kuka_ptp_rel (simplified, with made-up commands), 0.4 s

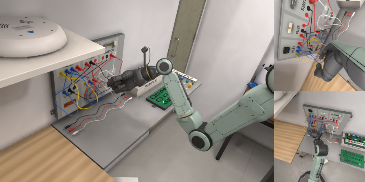R joints -33 17 120 33 -89 104, 475 462 285, -20 97 -12, 64 4 -76, 9, tips 22 37 128, 24 76 131, 8 53 90, -13 48 80. Torso joints 732. Base. Camera -302 610 790, 78 -29 -55, -26 -96 13

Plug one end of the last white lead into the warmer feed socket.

PTP_REL {A1 -3.32, A2 -10.00, A3 6.14, A4 -6.07, A5 7.65, A6 -27.69}
GRIP(9.2)
